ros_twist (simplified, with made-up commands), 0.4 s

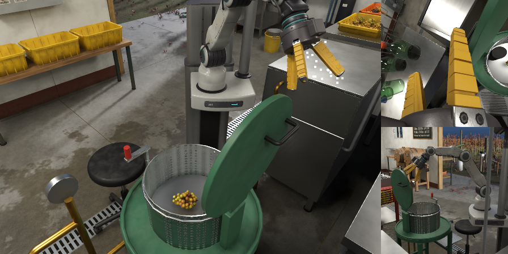R 637 199 1285, 65 22 -73, 2 -96 -27, 101. Camera 1229 -108 1598, -80 0 -60, 1 100 -1

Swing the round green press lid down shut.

twist: {linear: {x: 0.172, y: 0.028, z: 0.013}, angular: {x: -0.24, y: -0.32, z: 0.27}}
gripper: {position: 0.101}
